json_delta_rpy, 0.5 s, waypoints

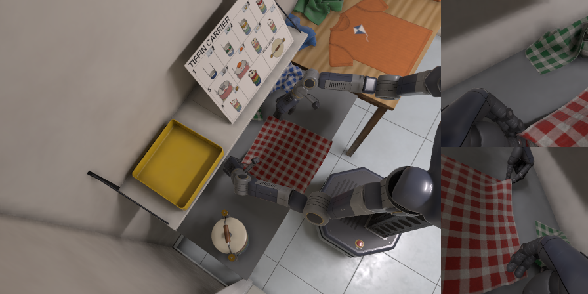R 571 -40 53, 0 -1 -100, 51 86 0, 32, tips 15 23 124, 24 70 125, 7 70 125, -10 40 66, -21 39 59. L 627 269 27, -6 -34 -94, -99 17 1, 0, tips 15 -40 125, 25 -49 125, 8 -48 125, -10 -43 56, -22 -42 51. Base. Camera 296 580 1484, 29 -21 -93, -82 -56 -13

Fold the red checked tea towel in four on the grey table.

{"right": {"position": {"x": 11.4, "y": -1.9, "z": 7.0}, "rotation": {"roll": 0.0, "pitch": 0.2, "yaw": -11.2}, "thumb": {"thumb_x": 0.1, "thumb_y": -0.2, "thumb_z": 0.0}, "index": {"index_x": 0.1, "index_y": 0.4, "index_z": 0.5}, "middle": {"middle_x": 0.0, "middle_y": 0.1, "middle_z": 0.0}, "little": {"little_x": 0.2, "little_y": 0.0, "little_z": 0.1}}, "left": {"position": {"x": 0.1, "y": 0.1, "z": 0.0}, "thumb": {"thumb_x": 2.1, "thumb_y": -24.7, "thumb_z": -10.7}, "index": {"index_x": -4.6, "index_y": 11.1, "index_z": -4.6}, "middle": {"middle_x": -3.1, "middle_y": 10.5, "middle_z": -6.0}, "ring": {"ring_x": -0.1, "ring_y": -0.3, "ring_z": -0.2}, "little": {"little_x": 0.4, "little_y": 0.0, "little_z": 0.0}}, "base": {"forward": -0.1, "left": 0.0, "turn_left": 0.0}}
